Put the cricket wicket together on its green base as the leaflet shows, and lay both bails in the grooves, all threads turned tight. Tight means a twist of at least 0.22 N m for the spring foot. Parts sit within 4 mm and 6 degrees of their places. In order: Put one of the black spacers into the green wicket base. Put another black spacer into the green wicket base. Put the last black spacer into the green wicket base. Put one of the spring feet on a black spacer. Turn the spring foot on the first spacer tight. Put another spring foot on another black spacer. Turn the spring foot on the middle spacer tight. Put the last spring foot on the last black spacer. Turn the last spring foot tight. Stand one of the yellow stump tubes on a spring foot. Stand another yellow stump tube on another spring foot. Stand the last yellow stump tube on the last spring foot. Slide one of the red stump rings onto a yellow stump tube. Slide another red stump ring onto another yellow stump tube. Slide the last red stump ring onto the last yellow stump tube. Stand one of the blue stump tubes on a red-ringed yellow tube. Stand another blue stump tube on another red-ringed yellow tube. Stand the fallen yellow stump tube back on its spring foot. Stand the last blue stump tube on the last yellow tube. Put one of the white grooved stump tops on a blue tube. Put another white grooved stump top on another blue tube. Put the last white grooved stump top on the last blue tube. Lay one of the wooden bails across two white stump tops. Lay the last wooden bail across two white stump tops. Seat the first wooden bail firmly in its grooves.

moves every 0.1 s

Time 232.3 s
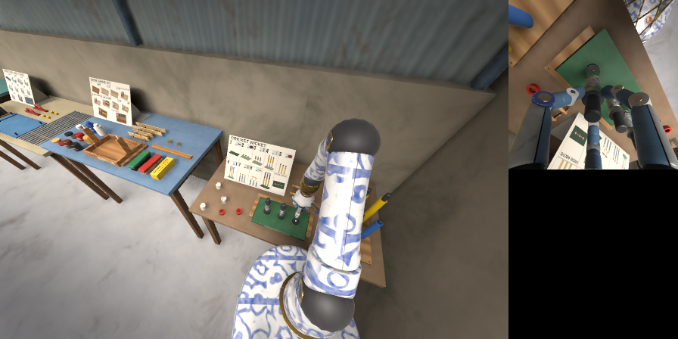C548 R559694353499600499400499497027t500478646i518511646m482511646e553557319

R501510498
R500506499
hold
hold
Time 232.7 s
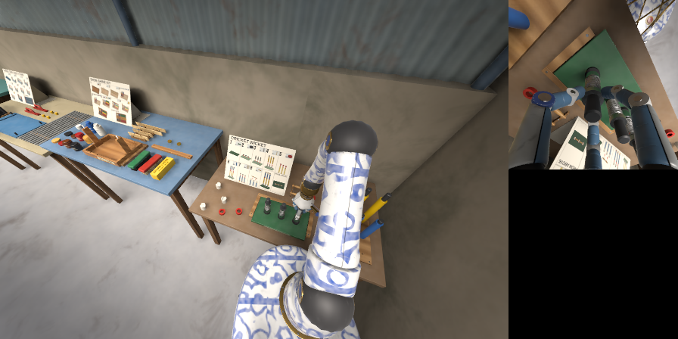C549 R560697353499600499400499497027t500478646i518511646m482511646e554559321

hold
R500500500
R500501500
R500504500
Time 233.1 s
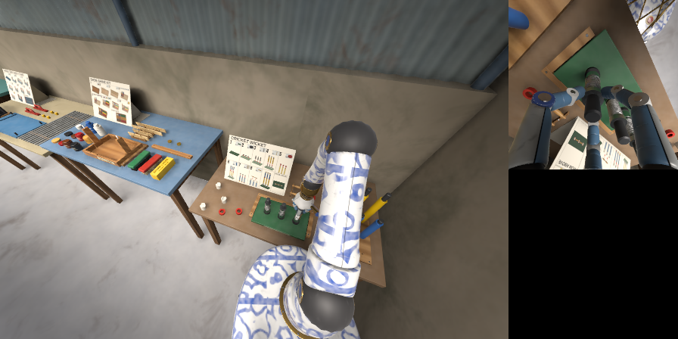C548 R560697353499600499400499497027t500478646i518511646m482511646e554559321

R500506500
R500504500i475483483m526486484
hold
hold
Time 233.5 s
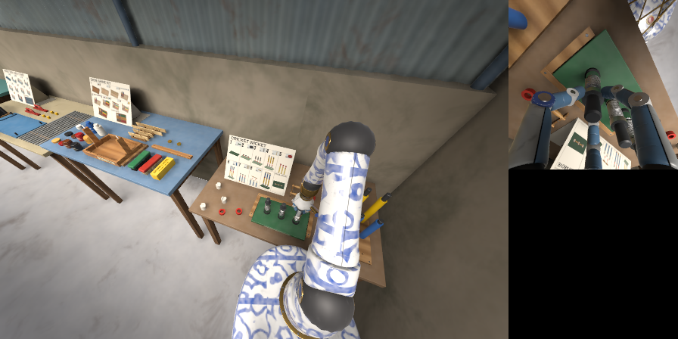C548 R560699353499600499400499497027t500478645i518511646m482511646e554560322

R500501500500523500500
R500501500500546500500
R500501500499556500500
R500501500499556500500i473485483m524485484
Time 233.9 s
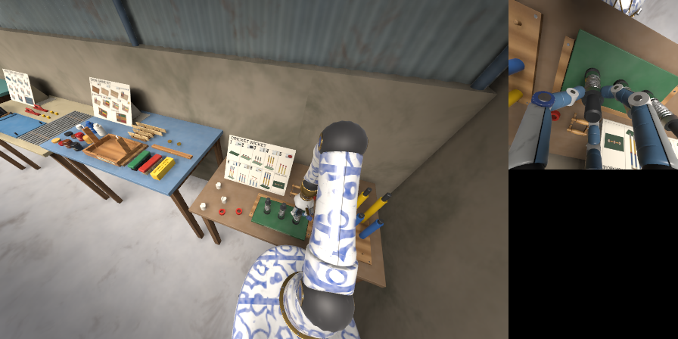C548 R560699353499600499417500556027t500478645i519510646m483512645e551561323

R500501500499557499500
R500501500500557499500e478504505
R499501500500557499500
R499501500500557500500
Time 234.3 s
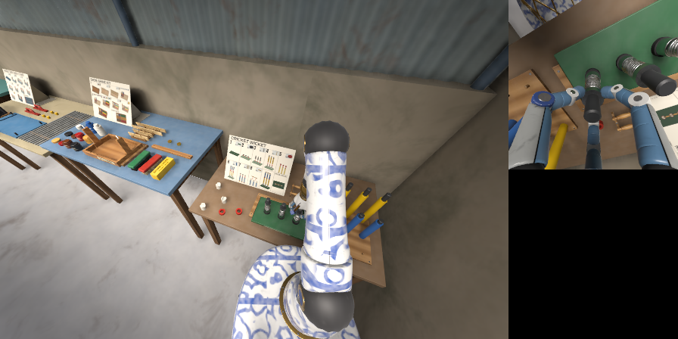C548 R560699353500600499485501599027t500478645i518511646m482511645e543562325

R499501500500557500500
R499501500499556500500
R499501501499557500500
R499501501500557500500
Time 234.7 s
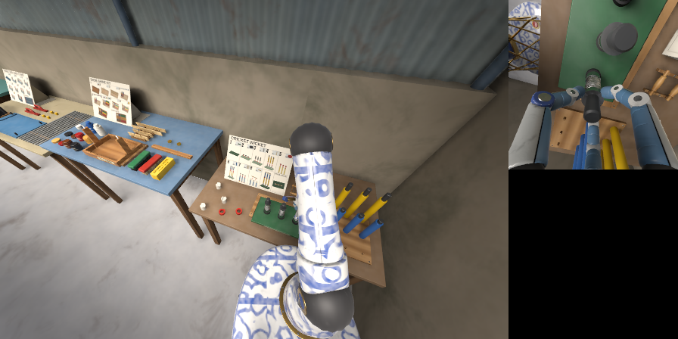C548 R560699353499600499562501578027t500478645i518511645m482511645e535564326

R499501501500556499500e476509504
R499501501499556500500
R499501501499557500500
R499501501500557500500
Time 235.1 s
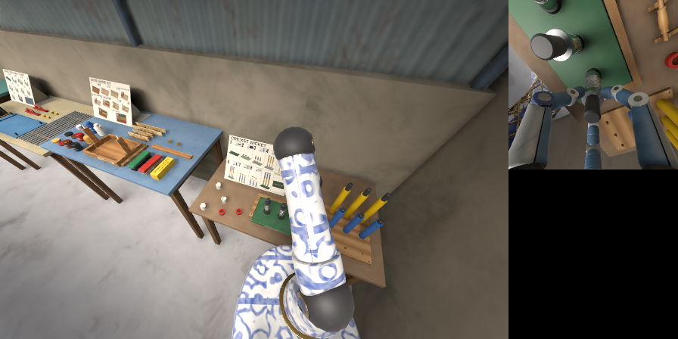C548 R561699353499600499600501507027t500478645i518511645m482511645e526567328

R499501501500556499500e479512502
R499501501499556500500
R499501502499557500500
R499500502500557500500
